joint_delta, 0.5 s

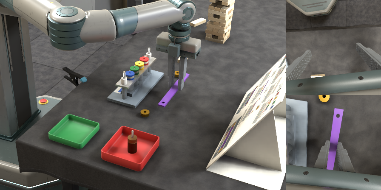R joints 87 35 -86 84 -94 91 -35, 694 -223 44, 1 0 -100, 100 -10 1, 21. L joints 96 38 -80 128 -78 98 -89, 455 147 151, 0 0 -100, 0 100 0, 128. Torso joints 544. Camera 1017 -1491 843, -27 79 -54, 94 34 2

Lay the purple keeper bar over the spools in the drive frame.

R556565537704569570642479
